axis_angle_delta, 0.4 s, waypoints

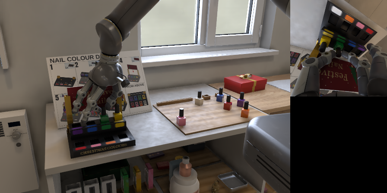R 602 425 924, 19 16 -97, -52 85 4, 16, tips 0 -21 175, 30 93 176, 0 18 178, -30 94 176. Camera -232 450 1260, 92 -20 -34, -21 -98 -1

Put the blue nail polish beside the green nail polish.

position: 0.0 0.0 0.0; gripper: 2.8; thumb: 0.0 -0.5 0.0; index: 0.0 2.5 -1.4; middle: 0.0 0.7 0.0; ring: 0.0 2.3 -1.3
